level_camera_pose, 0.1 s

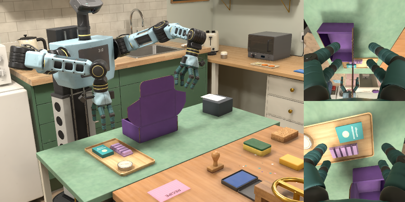R -218 517 1327, -1 100 2, -47 -2 88, 98, tips 19 -57 131, 19 57 131, -19 57 131, -19 -57 131. L 133 432 1546, -27 94 -20, 59 0 -80, 50, tips 19 33 131, 19 -33 131, -19 -33 131, -19 33 131. Base. Camera 653, -1 31 95, 100 4 0
R446629582499600502453498588098t500500500i500500500m500500500r500500500 L533608637473594480559500420050t500500500i500500500m500500500r500500500 B500500500

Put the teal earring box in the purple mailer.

R443642577500600501439499579098 L533608637472594480559500420050i500501500m500501500
